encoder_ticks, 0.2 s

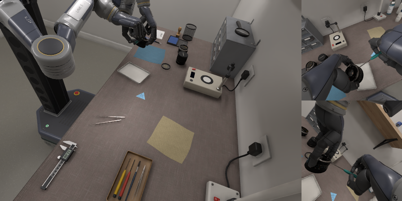R joints 16 79 -82 115 18 -96 68, 495 7 222, 47 -8 -88, 86 26 44, 0, tips 17 36 107, 19 54 108, 7 46 63, -10 43 56, -22 42 51. L joints 38 63 -55 105 60 -99 56, 475 108 187, -23 -35 -91, -97 1 24, 55, tips 15 -14 125, 24 -84 126, 6 -85 125, -10 -43 55, -22 -42 51. Torso joints 535. Camera 685 -605 596, -8 65 -75, 94 30 16
2229,2944,1115,3354,2254,952,2819,0,17,36,107,19,54,108,7,46,63,-10,43,56,-22,42,51,2484,2760,1427,3248,2727,916,2684,55,15,-14,125,24,-84,126,6,-85,125,-10,-43,55,-22,-42,51,535

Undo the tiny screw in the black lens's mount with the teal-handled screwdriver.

2227,2943,1113,3354,2252,950,2821,1,17,45,103,21,44,101,7,46,63,-10,43,56,-22,42,51,2484,2761,1427,3248,2727,916,2684,40,19,-55,112,22,-62,121,6,-62,120,-10,-44,55,-21,-42,51,535
